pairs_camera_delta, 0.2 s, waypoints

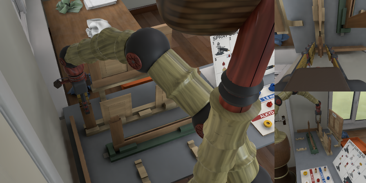R -229 65 1138, 5 70 72, 36 66 -66, 41. Camera 1841, -4 -69 -72

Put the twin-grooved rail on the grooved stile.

position x=+1 y=+13 z=+12 rotation rx=+0.2 ry=-0.1 rz=+0.1
